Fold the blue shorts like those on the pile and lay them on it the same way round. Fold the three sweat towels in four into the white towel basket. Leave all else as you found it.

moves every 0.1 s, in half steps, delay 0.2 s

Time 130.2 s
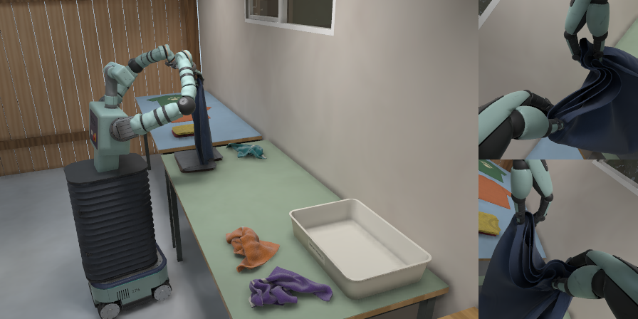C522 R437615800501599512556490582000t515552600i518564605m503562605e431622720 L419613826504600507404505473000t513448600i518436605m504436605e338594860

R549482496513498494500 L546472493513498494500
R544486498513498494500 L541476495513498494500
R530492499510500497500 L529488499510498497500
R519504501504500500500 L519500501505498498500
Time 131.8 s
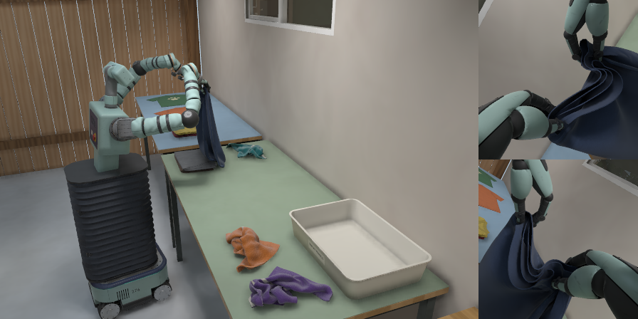C522 R443628801504598521557481580000t515552600i518564605m503562605e434637717 L426625828507598517404511476000t513448600i518436605m504436605e342599861

R456520497 L459524501495504502500
R457518495496502500500 L461524499495504502500
R458516496493504501500 L464522498495504502500
R461514495495504502500e500496506 L464520498495504502500
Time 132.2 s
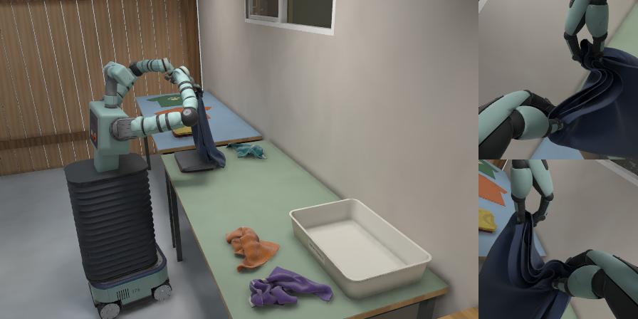C522 R433634801504599516560485578000t515552600i518564605m503562605e434635716 L416632829507599512403510479000t513448600i518436605m504436605e335601869

R463514496495504502500 L464518498495502502500
R465514495 L467516497495502502500
R468510494496502500500 L472514495495504502500
R468508494496504500500 L474512496
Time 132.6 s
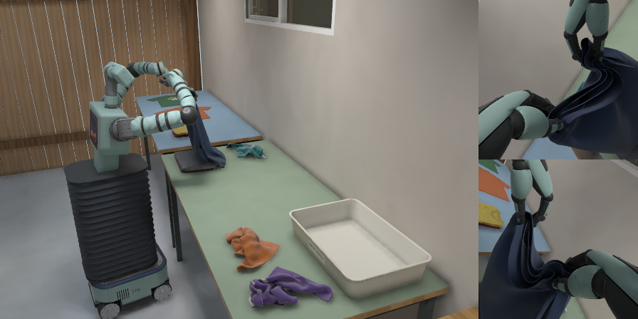C522 R425639800503599512563489577000t515552600i518564605m503562605e434633716 L409637828506599508402508481000t513448600i518436605m504436605e330604873

R473508493497504501500 L474510496497502501500
R477506493497502501500 L478508495497502501500
R486502497 L488504497
R494498498
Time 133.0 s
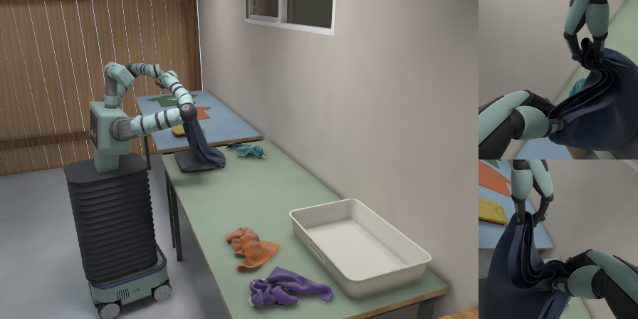C522 R418642799503599509565491576000t515552600i518564605m503562605e433630716 L403641827506600505402506483000t513448600i518436605m504436605e326605876

hold
hold
L496496498
R496496498500500500500
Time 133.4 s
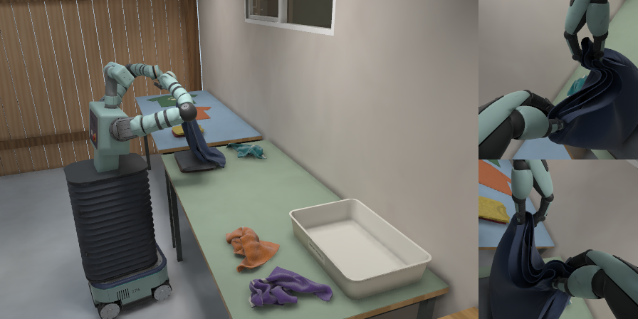C522 R417643799503600509565492576000t515552600i518564605m503562605e433629716 L402642827505600504402506483000t513448600i518436605m504436605e325605876

R496496500
R496494500 L496496500
hold
L496496498
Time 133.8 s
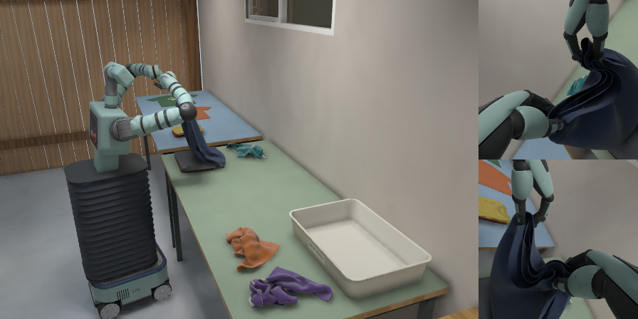C522 R416643799503600509565492576000t515552600i518564605m503562605e433629716 L401642827505600504402506483000t513448600i518436605m504436605e325605876

hold
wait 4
R492500499499500502500 L493498497499500502500
R484502498497500503500 L484500496498500504500
R477500497496500505500 L477502499496500505500
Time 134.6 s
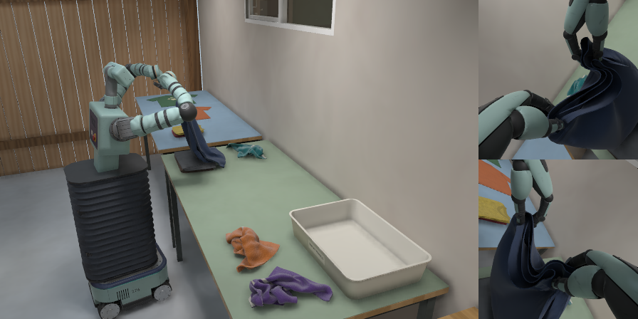C522 R416642799502600508565492576000t515552600i518564605m503562605e433629716 L401642827505600504402506483000t513448600i518436605m504436605e325605876

R470500499496500505500 L470502501494500504500
R468500500494500504500 L468504500496500505500
R468500500493500506500 L468504500495500507500
R468500498495500507500 L468502498493500506500
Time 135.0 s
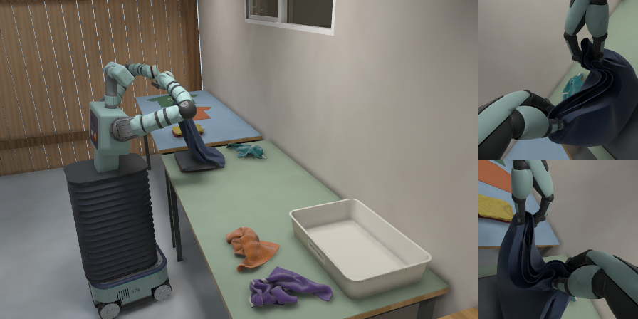C522 R411644799499600505565497576000t515552600i518564605m503562605e432627718 L396643827502600501401502483000t513448600i518436605m504436605e322606878

R470500499496500505500e498496514 L471502497495500507500
R475500498496500505500 L475502498496500505500
R480500496496500505500 L479502498496500505500
R488498497 L488500497
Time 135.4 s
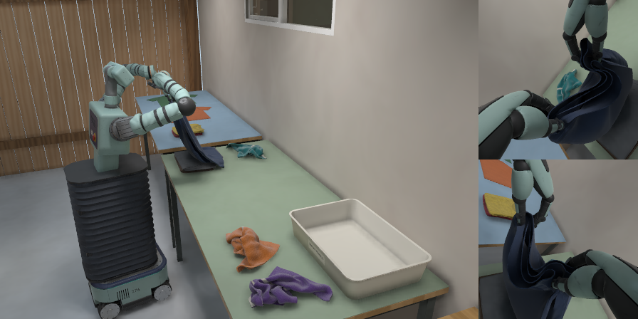C522 R404644799495600501565502576000t515551600i518564605m503562605e431623721 L389644827497600497401497483000t513448600i518436605m504436605e317606879

hold
hold
hold
hold
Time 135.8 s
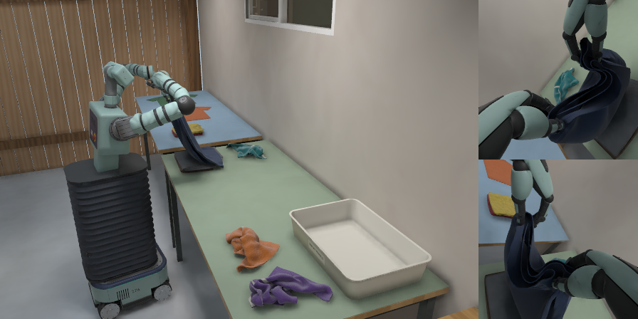C522 R403645799493600500565505576000t515551600i518564605m503562605e431622722 L387645827495600495402495483000t513448600i518436605m504436605e315606880

hold
R499498497 L499496497
hold
R499496497
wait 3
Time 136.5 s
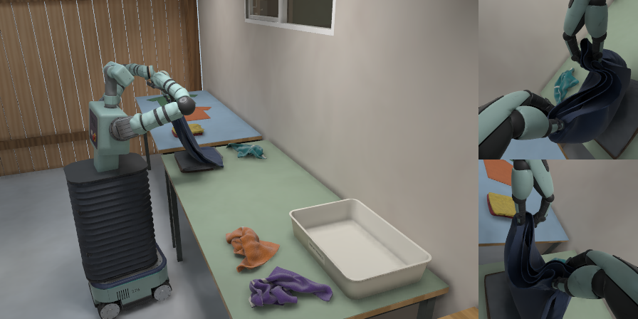C522 R403645799493600500565505576000t515551600i518564605m503562605e431622721 L388645827495600495402495483000t513448600i518436605m504436605e316606880

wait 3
R487496495497502501500 L486498497
R473496491 L474498494499498502500
R466496488497502503500 L469496492498500504500
R467496486496502505500 L468498489498502506500
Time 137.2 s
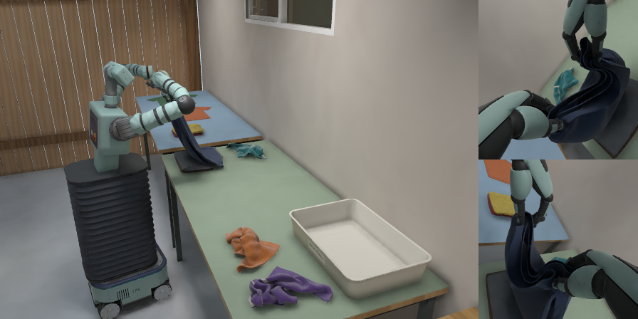C522 R401645798492600499565506576000t515551600i518564605m503562605e430621722 L386645826495600495402494483000t513448600i518436605m504436605e315606880

R472500489498502504500 L474500489498502506500
R480502492498502504500 L481502492
R488506493 L489508495499502502500
R494512493500502500500 L495512496
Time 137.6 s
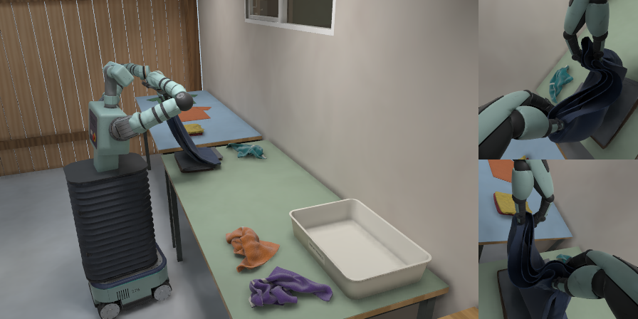C522 R395645796490599497566509575000t515551600i518564605m503562605e429617722 L380646824492599493402491484000t513448600i518436605m504436605e312606880

R499518493500504500500 L500518494500504500500
R499522491500504500500e509522499 L505524493500504500500
R501526492500504500500 L507526494500504500500e512510503
R503528493500504500500 L507528494500504500500e512508503
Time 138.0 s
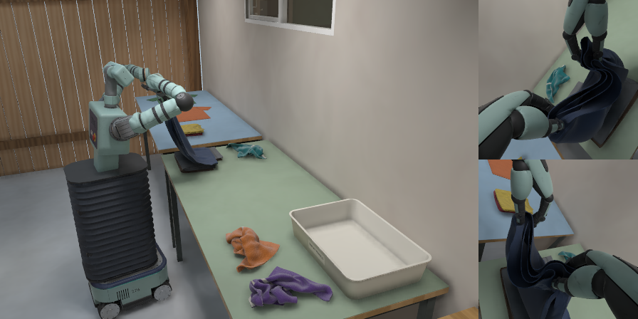C522 R394649795489599497567510573000t515551600i518564605m503562605e429618722 L380650824491599493401490487000t513448600i518436605m504436605e312607881

R503524493500504500500 L506524496500504500500
R503520493500504500500 L504520495
R502512494 L502510496
L501502498
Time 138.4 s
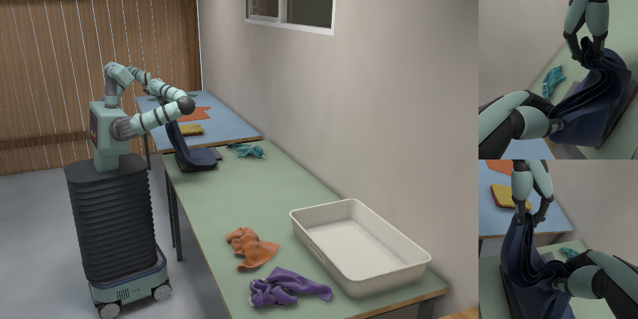C522 R395656794488599498569510571000t515551600i518564605m503562605e430622721 L382656823491599493401490489000t513448600i518436605m504436605e314609881

hold
hold
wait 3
R508502501498502499500 L508502501500502500500
R517510505 L517510505499502502500
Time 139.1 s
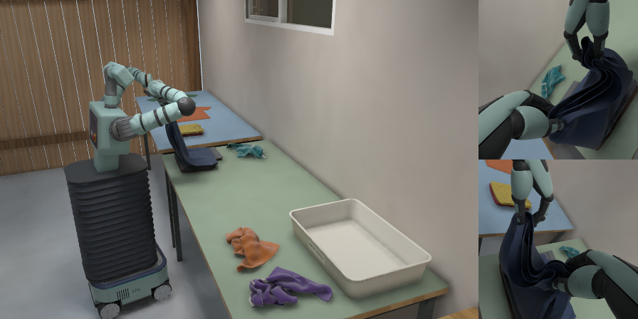C522 R395657793488599497570510571000t515551600i518564605m503562605e431623721 L382657823491599493401490489000t513448600i518436605m504436605e316610881

R523516507499504502500 L524514505498502504500
R527518507498506504500 L529518508
R530520506498506504500 L531520508499502502500
R529522508499504502500 L531522508498502504500
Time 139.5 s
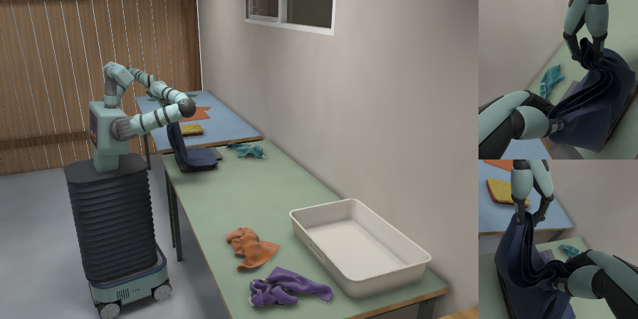C522 R398659795488599497571511570000t515551600i518564605m503562605e432626721 L386660824489599493401488491000t513448600i518436605m504436605e318611882

R533524509497506503500 L535526510498502504500
R535528510497506503500e508540501 L537528511498502504500
R537530511498506504500 L539528511498502504500
R539532511498506504500 L541530510498502504500
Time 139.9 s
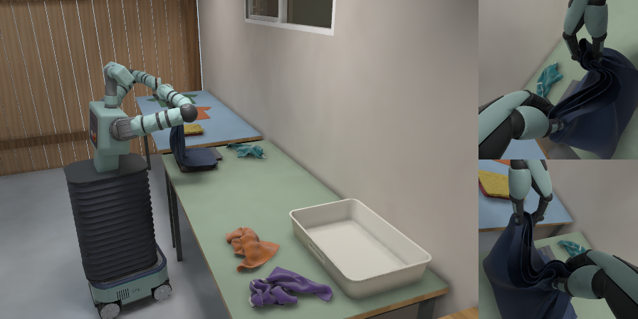C522 R406665797484599495573515566000t515551600i518564605m503562605e433632720 L393666826486599492401485493000t513448600i518436605m504436605e324615882

R540532512497506503500 L543532511498502504500
R540534512497506503500 L542534513498502504500
R540536512498506504500 L542536515498502504500
R540536512498506504500 L543538515498502506500
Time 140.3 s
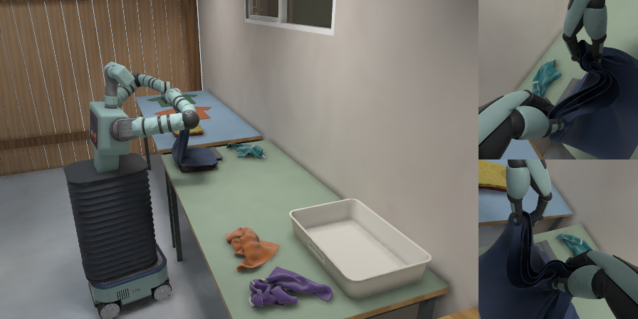C522 R415673800481598494576519563000t515551600i518564605m503562605e434640720 L403673829482598490402481495000t513448600i518436605m503436605e332621882

R540538512496506505500e499544508 L544540514498502506500
R542540513496506505500 L544540514498502504500
R540540512498506504500 L542540513498502504500
R539540511498506504500 L540540512498502504500
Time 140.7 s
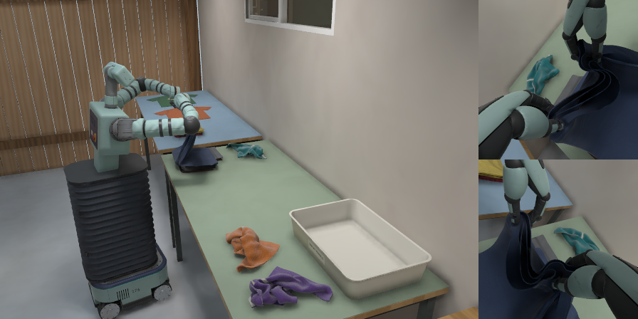C522 R424682803476597492577524559000t515551600i518564605m503562605e435649722 L413682833477597489403477497000t513448600i518436605m503436605e339628880

R539540511498504504500 L540538512498500504500
R537538511498502504500 L538538513498500504500
R534538512498502504500 L536538512498502504500
R534538512498502504500 L536538512498502504500
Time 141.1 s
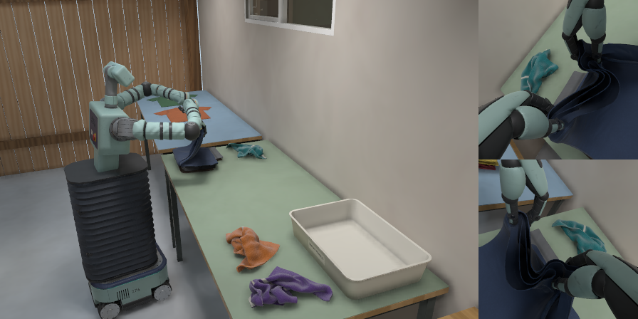C522 R433691807472596491578528555000t515551600i518564605m503562605e434656724 L423692836473595488404473498000t513448600i518436605m503436605e347635877

R532538511498502504500 L532538511498500504500
R529536508498502504500 L531534508498500504500
R527532507 L529532509
R525530508499500502500 L525530508499500502500
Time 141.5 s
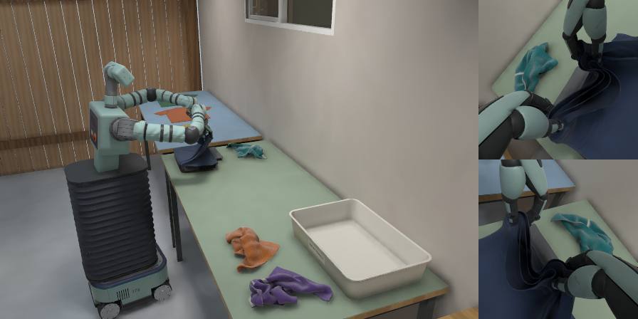C522 R441701810468594490578532554000t515551600i518564605m503562605e432662727 L431701839469594486405469500000t513448600i518436605m503436605e353643873

R523528507498500504500 L523528507498500504500
R519526506 L521526506
R517522505500502500500 L517524507500502500500
R513516505499502502500 L513518505499502502500
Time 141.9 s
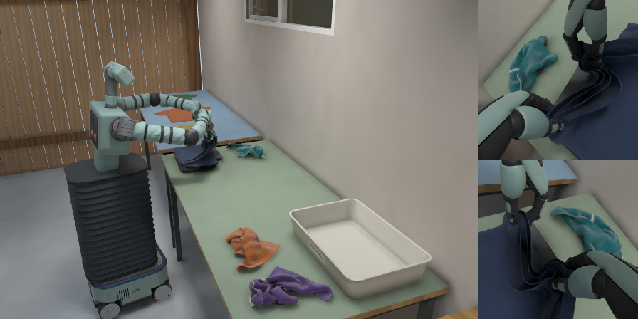C522 R447709812465593489577535553000t515551600i518564605m503562605e431666730 L437709841466593485406466501000t513448600i518436605m503436605e359649867

R506508502 L506508502
L500500500
hold
hold
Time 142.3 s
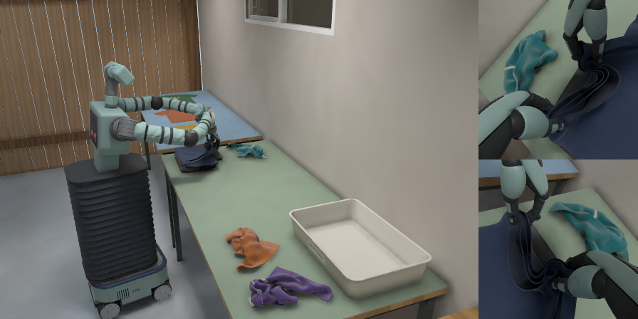C522 R451713813463592488577537553000t515551600i518564605m503562605e430668733 L440714843465592484407464502000t513448600i518436605m503436605e362653863

hold
hold
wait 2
R503502499t502518488 L500502500503498499500
R508508501t500504497i499487498m501495498 L504508502t501496497i499513497m500505498
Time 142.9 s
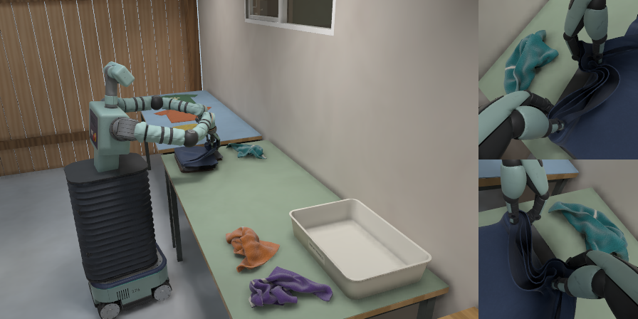C522 R451713813464592489577537553000t515551600i518564605m503562605e430668733 L441714843465592485406465502000t513448600i518436605m503436605e362653863

R509510504501498498500t498478505i499500500m501505500 L506508502t499522505i499500500m500496500
R507508503t498457505i499509500m500511500 L507508505t499544505i500491500m500490500
R504502502t499458503i500512500m500513500 Lt500543503i500488500m500489500
Rt500469500i500511500m500509500 Lt501535499
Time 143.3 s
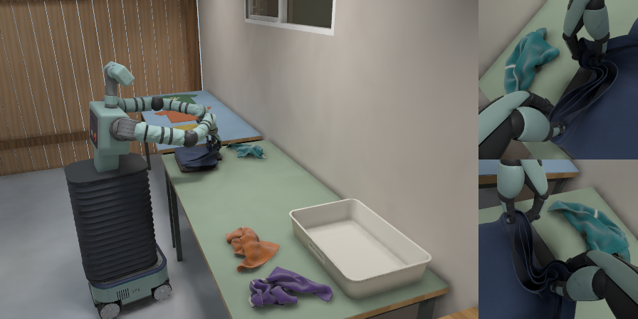C522 R453716814464593489576536553008t514543603i518562605m504563605e429669734 L442716843465593485406465500008t513457603i517437605m503435605e363654862

Rt500484498i500505500 L496496498t500517498m500497500
Rt499494499i500501500 Lt500506499i500499500
hold
hold
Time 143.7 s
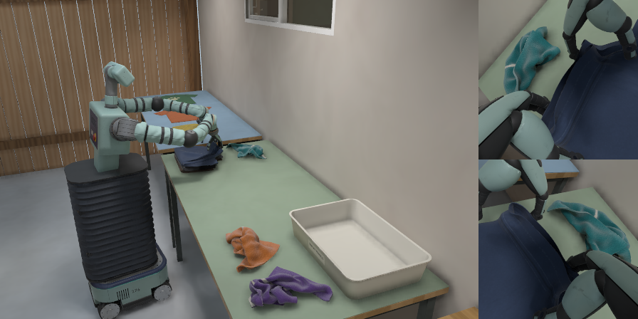C522 R453716814464593489577536553056t513506605i518575605m504574605e429669734 L442716844465593485406465500058t513496604i517425605m503426605e363655861

hold
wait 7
R504498500502500496500 L504496500502500494500
R513498501504500491500 L512498503504500491500
R517498500505500487500 L516498504505500489500
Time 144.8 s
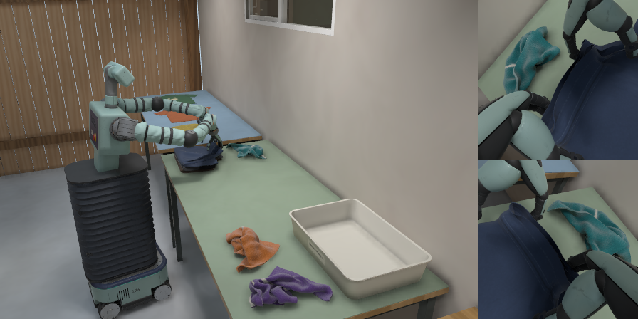C522 R453716814464593489577536553057t513504605i518574605m504574605e429669734 L442717844465593485406465500058t513496604i517425605m503426605e363655861

R520498499506500485500 L517496505506500485500
R522498500507500483500 L520496504507500483500
R521498502508500481500 L520498504508500481500
R521498502508500481500 L520496504508500480500
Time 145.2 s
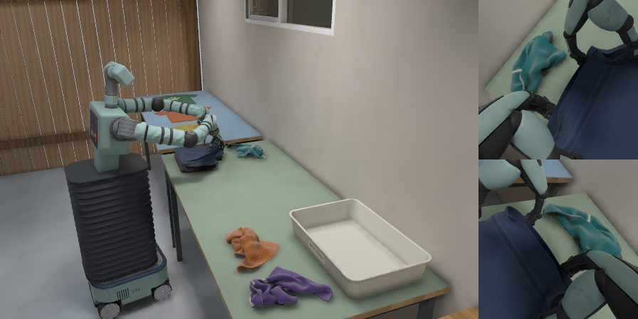C522 R457716814473596492579527554057t513504605i518574605m504574605e429670733 L447717845473596489404473499058t513496604i517425605m503426605e364655861

R523496503508500480500 L520494504508500480500
R525492502508500480500 L520494504506500479500e502498501
R525492502508500480500 L518492503506500479500e499498502
R520490499509502478500 L516488504509500478500
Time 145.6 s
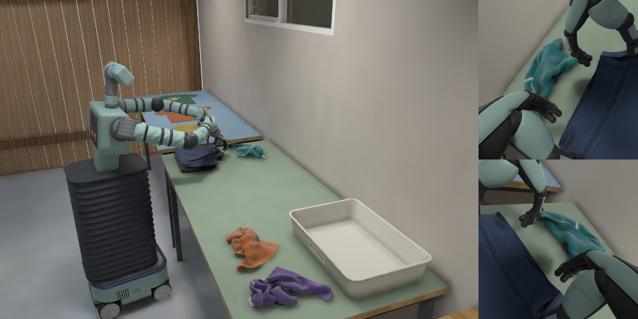C522 R463716815487599498582512556057t513504605i518574605m504574605e429671731 L452717846487599495401487498058t513496604i517426605m503426605e363656861

R514486497508502480500 L510486502508500480500
R506482496505500487500 L503484499505500487500
R500478496503500493500 L498478499503500493500
R499470493 L496468498
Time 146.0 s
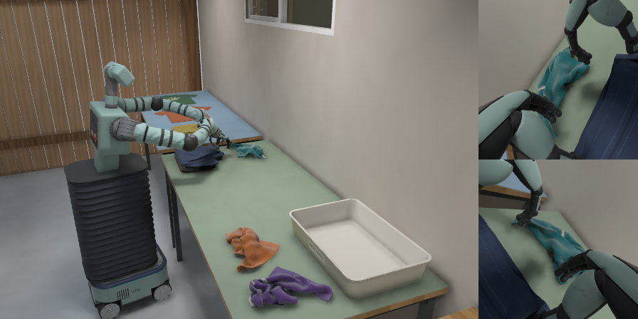C522 R469715816502600504583496555057t513504605i518574605m504574605e430672728 L457715847503600501400503498058t513496604i517426605m503426605e362654863

R499460493 L496460498
R496454494 L494454498
R494450493 L493452497
R494450493 L493450497
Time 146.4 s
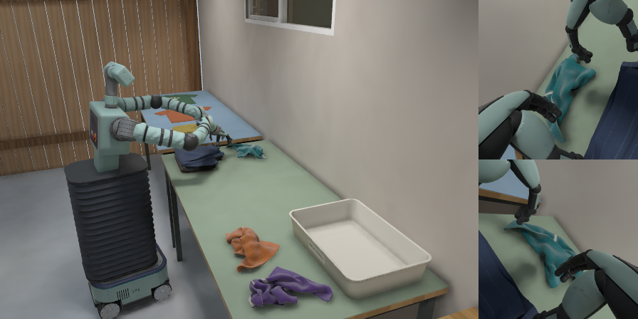C522 R470709815505600506583492555057t513504605i518574605m504574605e431670726 L457709847507600502400507498058t513496604i517426605m503426605e361651865

R491450494 L493450497
R492454493 L493454497
R492460493 L493462497
R494476498 L494478498
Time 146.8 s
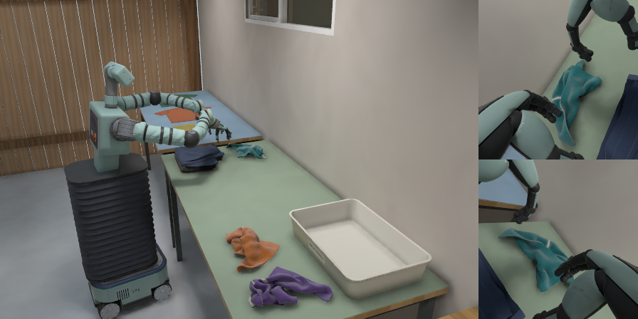C522 R469698814505600506583492555057t513504605i518574605m504574605e432666725 L456699847507600502400507498058t513496604i517426605m503426605e359646867

hold
hold
L496496498
R496496498 L496496498
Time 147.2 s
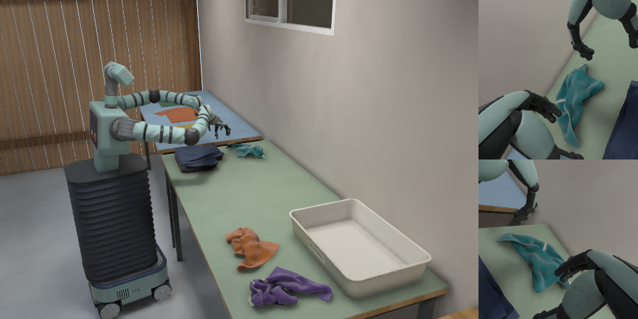C522 R468693813505600506583492555057t513504605i518574605m504574605e433663724 L456694847506600502400507498058t513496604i517426605m503426605e359643867

hold
hold
R496486483497496501500t500494500i500506500m500506500 L500500504t500501500i500499500m500499500
R496474468497492501500t500493500 L504504510499502502500
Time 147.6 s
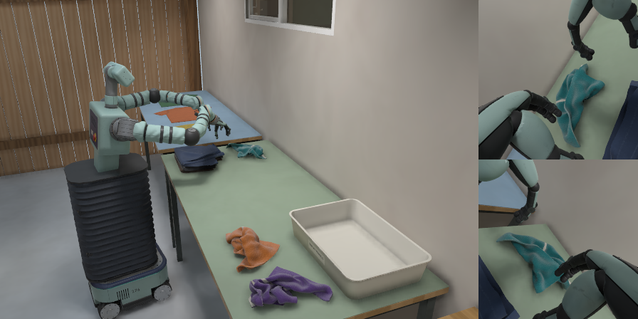C522 R468693813505600506583492555057t513504605i518574605m504574605e433663724 L456694847506600502400507498058t513496604i517426605m503426605e359643867

R495466459499492502500t500494500 L506506513
R494462452497490501500i500502500 L506508517500502500500
R492458445497488503500m500501500 L508510518500502500500
R491454442497488503500 L509512521499504502500
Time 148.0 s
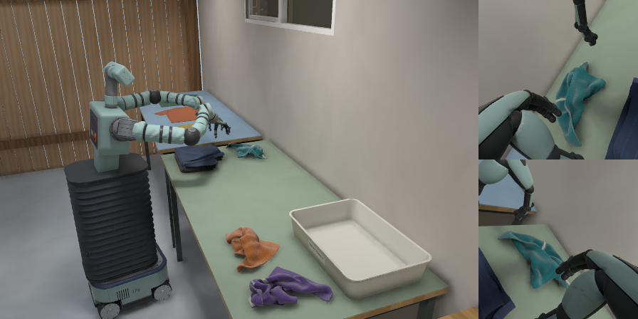C522 R467689807504600505581494559069t513498605i518580606m504580605e434661719 L457695849506600502400506499059t513497604i517425605m503425605e360645867

R491454442497488503500 L511510522
R493456443497488503500 L509510521498502499500
R493458448497488503500 L509510521498502499500
R492460451497490503500 L508510518499502502500
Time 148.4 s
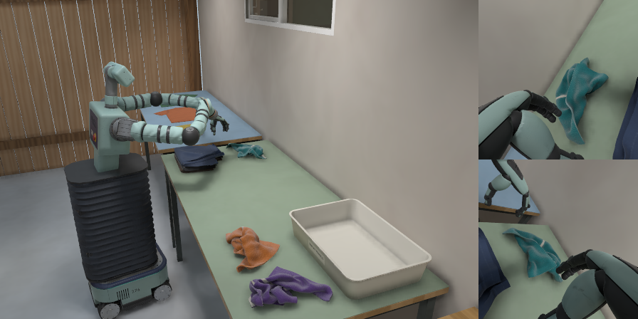C522 R466680795503600503575496566070t512497605i518581606m504580605e434656707 L460698854504600501400504501059t513497604i517425605m503425605e361648865

R494464457497492503500 L505506515
R495472465497494503500 L504504512500502500500
R495482481497496501500 L501502509
hold
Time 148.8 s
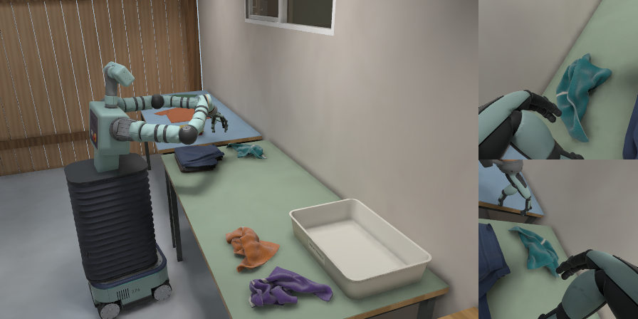C522 R465672784501600501569499572070t512497605i518581606m504581605e433651697 L462701858503600500400503503059t513497604i517425605m503425605e364651861

hold
hold
hold
hold
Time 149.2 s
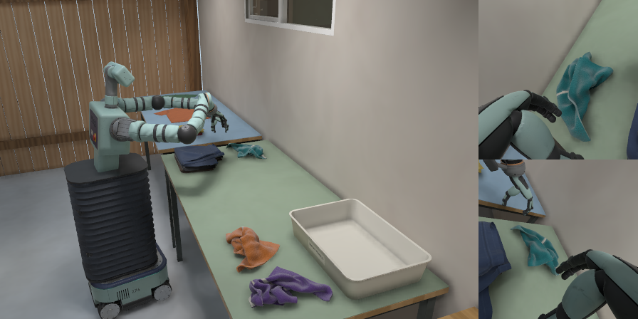C522 R465670781500600500568500573070t512497605i518581606m504581605e433650695 L463702859503600500400503504059t513497604i517425605m503425605e364652860

R497496501 L494496500
R497496503
L494496500
hold
hold
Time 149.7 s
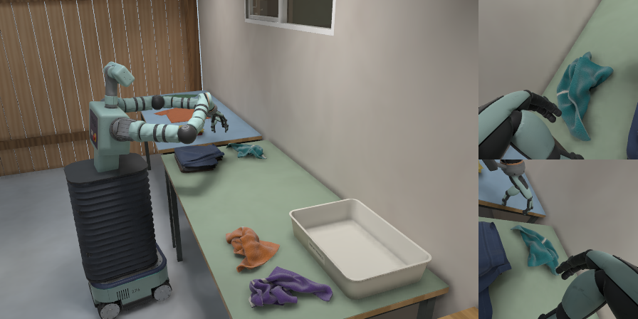C522 R465670781500600500568500573070t512497605i518581606m504581605e433650696 L462702859503600500400503503059t513497604i517425605m503425605e364652861

R498498499 L496498498
R498510499e504506502 L496510498e505526498
R499528502499500502500e509518499 L496530498499500502500e506558507
R501544503e513532499 L497548501e507582514
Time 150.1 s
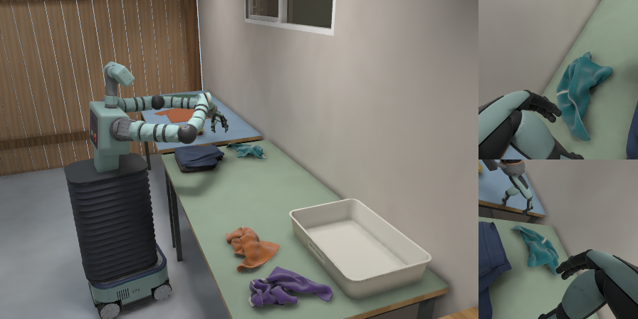C522 R465671781500600500568500573070t512497605i518581606m504581605e433650696 L462702859504600500400504503059t513497604i517425605m503425605e364652861

R501552503e514540497 L498554504e504588517
R499546502e512538496 L497548501e505582515
R494536498e512534498 L496534498e505572515
R493528497e512532498 L494526498e507568516
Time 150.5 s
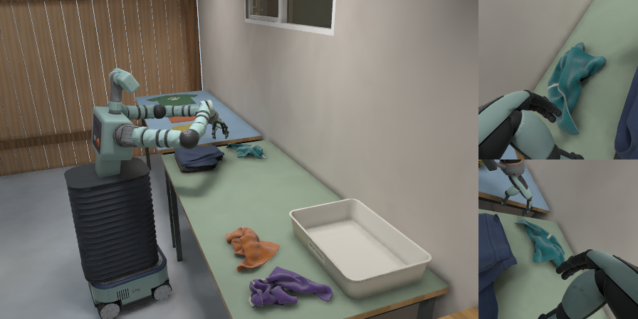C522 R466682782499600499568501573070t512497605i518581606m504581605e435656695 L463714859502600499400502503059t513497604i517425605m503425605e364668864

R494518498e513528501 L494514500501500498500e506564517
R494500500501500498500 L496498500e505542509
Le505514498
hold
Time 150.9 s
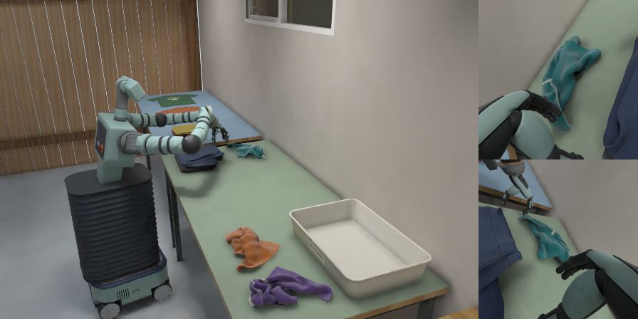C522 R465689781499600499568501573070t512497605i518581606m504581605e437663693 L462720859503600499400503503059t513497604i517425605m503425605e365684869

hold
R498500499 L496500498
L498502499500500500500
L505506504
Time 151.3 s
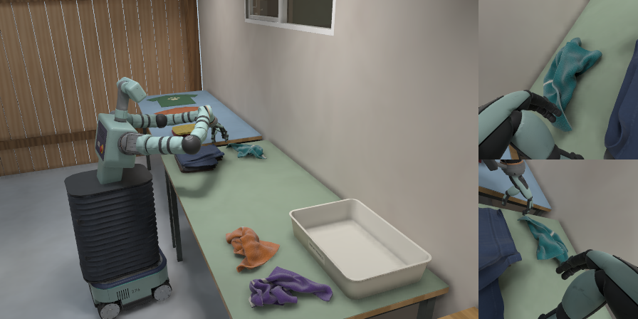C522 R464687781500600500568500573070t512497605i518581606m504581605e437663693 L462718859503600500400503503059t513497604i517425605m503425605e365685870

L510510508
L512510507
L512510507
L507506505
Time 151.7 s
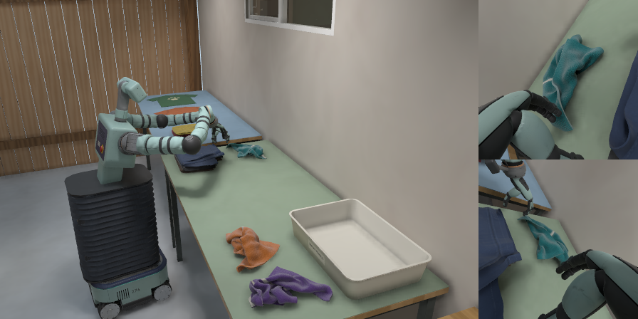C522 R465688781500600500568500573070t512497605i518581606m504581605e437663693 L464721860503600500400503503059t513497604i517425605m503425605e366685868

L502500501501500498500
hold
L496496500
hold
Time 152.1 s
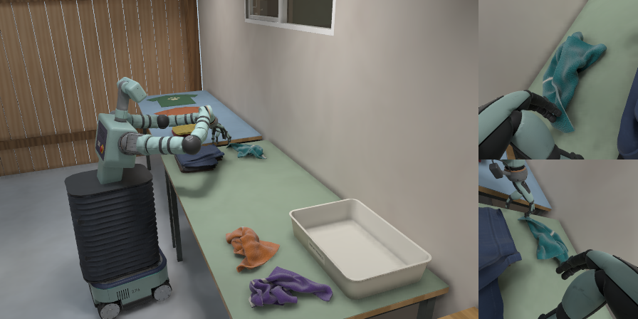C522 R465688781500600500568500573070t512497605i518581606m504581605e437663693 L466722861504600500400504504059t513497604i517425605m503425605e368685866

L496504500
L496514500
L496518500
L494516500
L494508498
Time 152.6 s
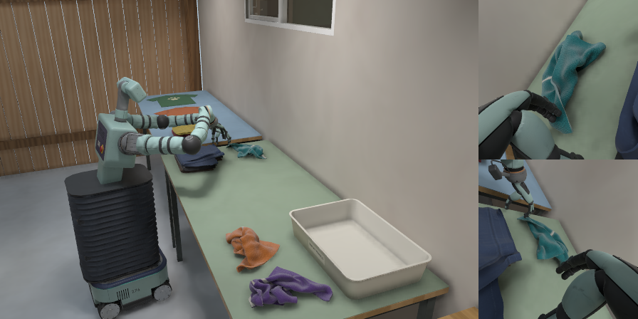C522 R465688781500600500568500573070t512497605i518581606m504581605e437663693 L466724861504600500400504504059t513497604i517425605m503425605e368686866

L496506500
L496512500
L496516498
L496512498
